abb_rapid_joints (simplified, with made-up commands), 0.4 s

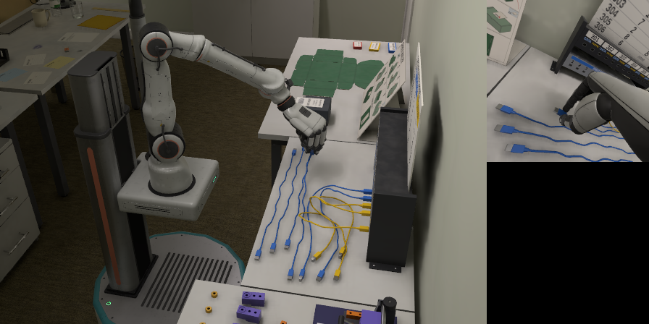R joints -26 -6 128 -54 36 67, 542 170 80, 6 7 -100, 97 -24 4, 1, tips 20 49 177, 23 78 178, 9 65 89, -14 60 80, -31 59 73. Torso joints 356. Base. Camera 745 -1514 1144, -22 81 -55, 97 24 -3
MoveAbsJ [-26.4,-5.6,128.4,-54.4,35.8,66.9], v10, fine, tool0;
g_MoveTo 0.8;
Set_thumb [20.4,49.5,176.6];
Set_index [22.9,78.5,178.2];
Set_middle [9.5,64.6,89.3];
Set_ring [-14.0,60.2,80.0];
Set_little [-30.9,59.0,72.8];
Set_torso [355.6];
Set_base [0.0,0.0,0.0];

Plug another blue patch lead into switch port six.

MoveAbsJ [-28.4,-7.6,127.1,-60.5,51.9,78.0], v100, fine, tool0;
g_MoveTo 0.0;
Set_thumb [23.0,70.1,169.1];
Set_index [25.8,59.8,170.3];
Set_middle [9.4,64.6,89.0];
Set_ring [-14.2,60.6,79.8];
Set_little [-30.4,59.0,72.7];
